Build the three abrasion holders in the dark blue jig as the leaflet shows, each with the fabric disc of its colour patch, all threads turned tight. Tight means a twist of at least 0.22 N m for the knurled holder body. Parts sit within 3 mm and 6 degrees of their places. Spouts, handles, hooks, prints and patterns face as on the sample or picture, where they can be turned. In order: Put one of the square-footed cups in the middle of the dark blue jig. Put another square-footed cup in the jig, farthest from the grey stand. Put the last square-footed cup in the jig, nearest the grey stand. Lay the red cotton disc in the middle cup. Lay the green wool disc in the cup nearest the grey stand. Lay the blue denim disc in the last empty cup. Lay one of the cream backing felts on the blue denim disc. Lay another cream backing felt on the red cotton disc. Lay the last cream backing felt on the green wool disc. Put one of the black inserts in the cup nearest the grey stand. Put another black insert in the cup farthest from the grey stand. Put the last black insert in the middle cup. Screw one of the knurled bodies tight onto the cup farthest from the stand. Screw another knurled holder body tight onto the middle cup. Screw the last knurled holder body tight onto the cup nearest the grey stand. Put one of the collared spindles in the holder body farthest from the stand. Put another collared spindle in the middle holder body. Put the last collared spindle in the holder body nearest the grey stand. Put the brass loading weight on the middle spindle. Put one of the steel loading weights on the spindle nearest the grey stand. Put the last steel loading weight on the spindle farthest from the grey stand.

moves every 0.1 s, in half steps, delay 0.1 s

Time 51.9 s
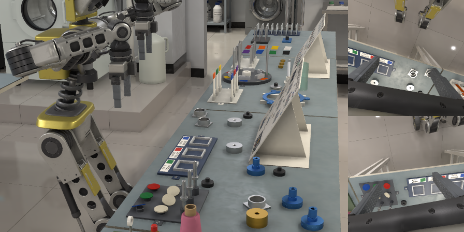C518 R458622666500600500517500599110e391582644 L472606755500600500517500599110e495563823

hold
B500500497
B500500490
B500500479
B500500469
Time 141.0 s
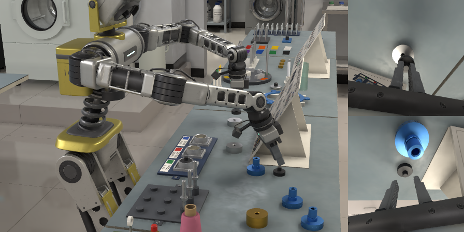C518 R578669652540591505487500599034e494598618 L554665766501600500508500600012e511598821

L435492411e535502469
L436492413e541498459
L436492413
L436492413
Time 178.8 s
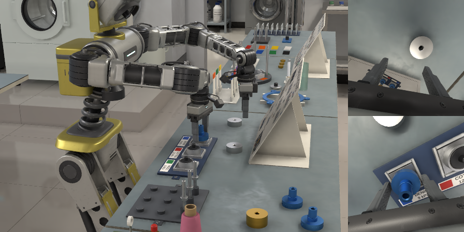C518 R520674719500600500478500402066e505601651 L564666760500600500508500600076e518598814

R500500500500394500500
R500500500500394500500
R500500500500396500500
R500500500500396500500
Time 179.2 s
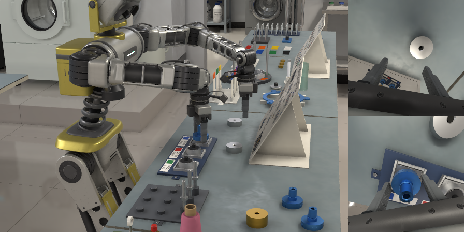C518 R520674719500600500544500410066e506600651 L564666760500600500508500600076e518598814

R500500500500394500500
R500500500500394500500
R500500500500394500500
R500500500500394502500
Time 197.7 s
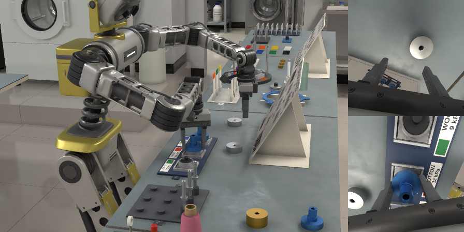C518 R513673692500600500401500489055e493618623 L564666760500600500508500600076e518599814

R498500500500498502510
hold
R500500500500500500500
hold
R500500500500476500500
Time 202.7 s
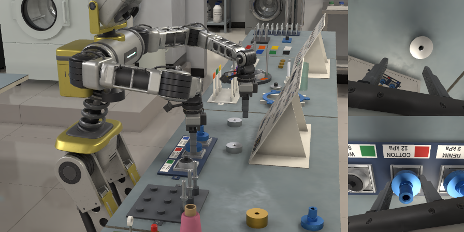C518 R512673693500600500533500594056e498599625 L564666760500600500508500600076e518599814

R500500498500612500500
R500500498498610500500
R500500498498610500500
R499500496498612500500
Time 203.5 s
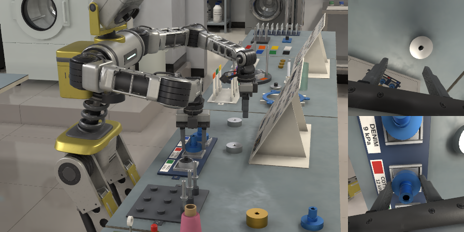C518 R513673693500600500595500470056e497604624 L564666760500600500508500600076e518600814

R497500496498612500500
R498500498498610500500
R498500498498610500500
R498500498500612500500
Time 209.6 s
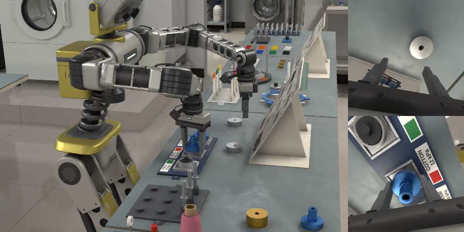C518 R512674692500600500428500569056e499597625 L564666760500600500508500600076e518600814

R500500500500612500500
R500500500500612500500e500504502
R500500500500612500500
R500500500500612500500
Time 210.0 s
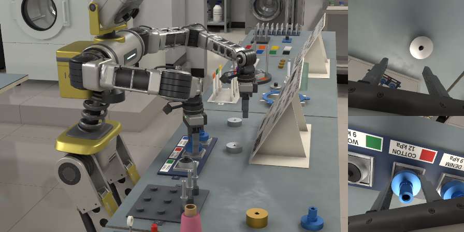C518 R512674693500600500502500600056e498598625 L564666760500600500508500600076e518600814

R500500500500612500500
R500500498500612500500
R500500498498612500500
R500500498498610500500
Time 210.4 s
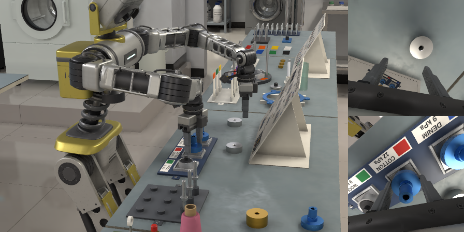C518 R512674693500600500575500567056e498601624 L564666760500600500508500600076e518600814

R500500498498610500500
R500500498500612500500
R500500498500612500500
R500500498498612500500e500506502
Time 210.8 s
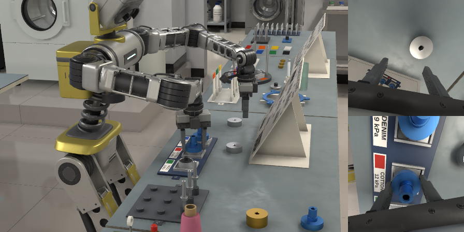C518 R513674693500600500598500481056e497604623 L564666760500600500508500600076e518600814

R500500498498612500500
R498500498498612500500
R498500498500612500500
R498500498500612500500
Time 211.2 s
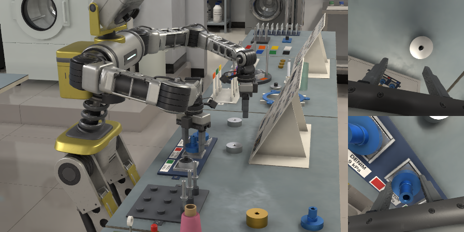C518 R513674693500600500561500421056e497607623 L564666760500600500508500600076e518600814

R498500498500610500500
R498500498500610500500
R498500498500612500500
R498500498500612500500
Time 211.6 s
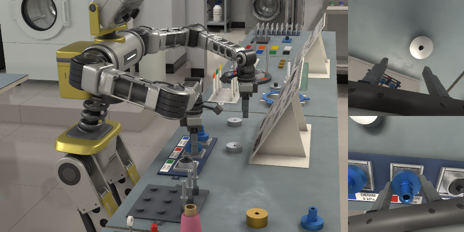C518 R513674692500600500484500401056e496611623 L564666760500600500508500600076e518600814

R498500498500612500500
R498500498500612500500
R498500500498610500500e496516501
R498500500498610500500
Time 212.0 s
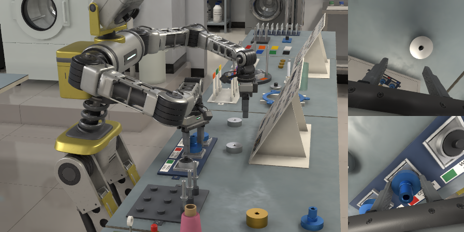C518 R513674692500600500417500445056e494615623 L564666760500600500508500600076e518600814

R498500500500604500500
R498500500500566500500
R500500500500524500500
hold
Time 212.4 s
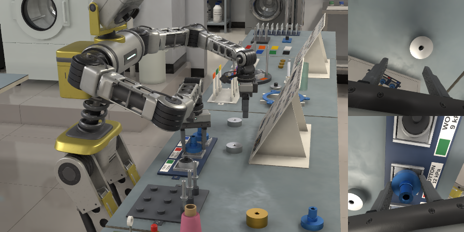C518 R512674692500600499400500491056e494618623 L564666760500600500508500600076e518600814

hold
R500500500500500500510
hold
hold
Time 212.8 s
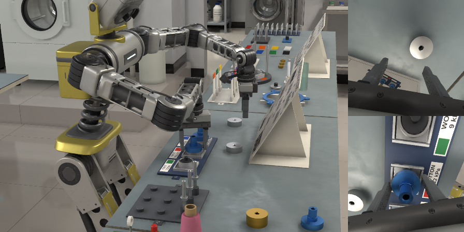C518 R512674692500600499400500492066e494618623 L564666760500600500508500600076e518600814

hold
R500500500500476500500
R500500500500432500500
R500498500500400502500
R500498500500390502500
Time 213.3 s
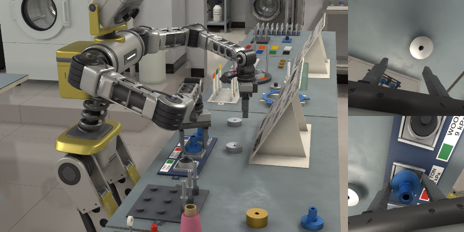C518 R512674692500600500408500460066e494616623 L564666760500600500508500600076e518600814

R500500500500388500500e508472500
R500500500500388500500
R500500500500390500500
R500500500500390502500
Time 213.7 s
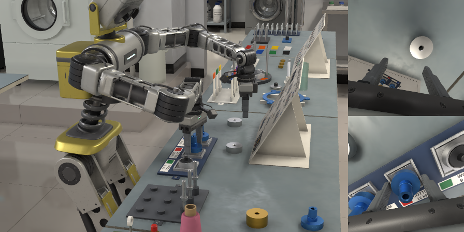C518 R512674692500600499467499406066e496611623 L564666760500600500508500600076e518600814

R500500500500388502500
R500500500500388500500
R500500500502390500500
R500500500500390500500
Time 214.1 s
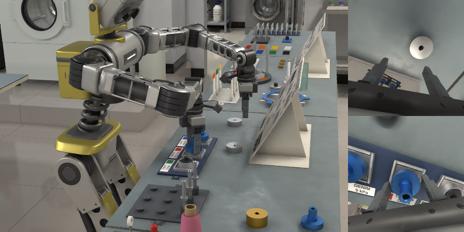C518 R512674692500600500546500411066e497607623 L564666760500600500508500600076e518600814

R500500498500388500500
R500500500500388502500
R500500500500388502500
R500500500500390500500e505478505
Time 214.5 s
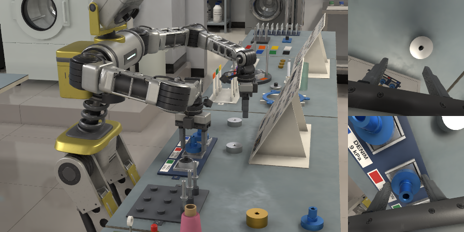C518 R512674692500600500599500484066e497604624 L564666760500600500508500600076e518600814

R500500500500390500500
R500500500500388500500
R500500500500388500500
R498500500500388502500
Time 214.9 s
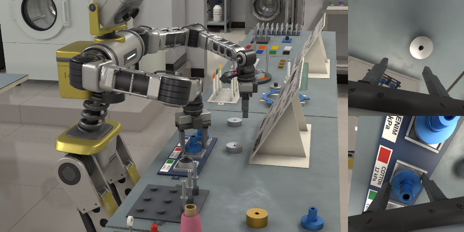C518 R512674692500600500585500553066e498601624 L564666760500600500508500600076e518600814

R498500500500388502500
R502500500500390500500
R502500500500390500500
R500500500500388500500
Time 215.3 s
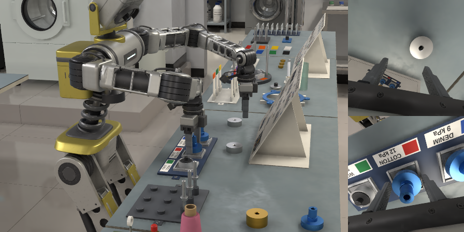C518 R512674692500600500520500598066e498599625 L564666760500600500508500600076e518600814

R500500500500388500500
R500500500500388500500
R500500500500390500500
R500500500498390502500
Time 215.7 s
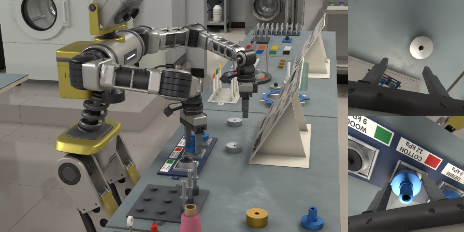C518 R512674692500600500441500581066e499597625 L564666760500600500508500600076e518600814

R498500500498414502500
R500500500500456500500
hold
hold
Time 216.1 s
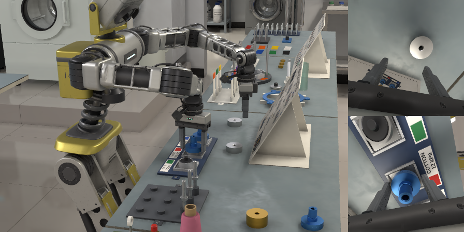C518 R512674692500600500410500543066e499596625 L564666760500600500508500600076e518600814

hold
R500498500500500500484
hold
hold
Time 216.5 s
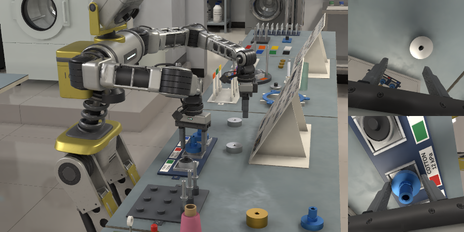C518 R512674692500600500410500543056e499596625 L564666760500600500508500600076e518600814

hold
R500500500500524500500
R500500500500568500490e502496500
R500500500500598500500
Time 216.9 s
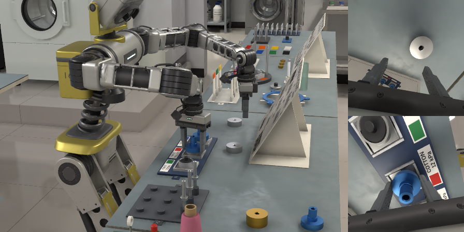C518 R512674692500600500428500569056e499596625 L564666760500600500508500600076e518600814

R500500500500608498500
R500500500500608498500
R500500500500608500500
R500500500500610500500
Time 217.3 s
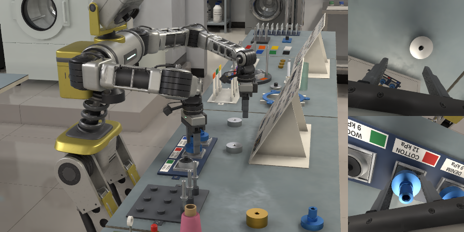C518 R512674693500600500489500599056e499598625 L564666760500600500508500600076e518600814

R500498498500610500500
R500498498500608498500
R500498498498608500500
R500498498498610500500
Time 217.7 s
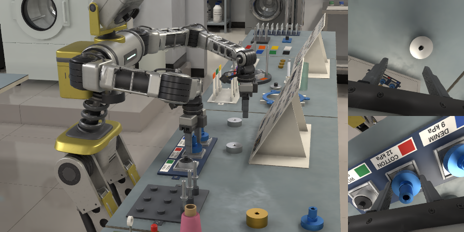C518 R512674693500600500564500577056e498600624 L564666760500600500508500600076e518600815

R500498498498610500500
R500498498498608500500
R499498496498608500500
R499498496500610500500
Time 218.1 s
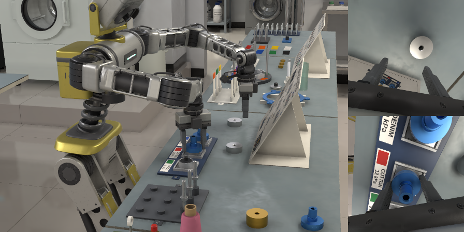C518 R513674693500600500600500508056e498603624 L564666760500600500508500600076e518600814

R499500496498610500500e497508496
R497500496498608500500
R497500496498608500500
R497498496498600500500
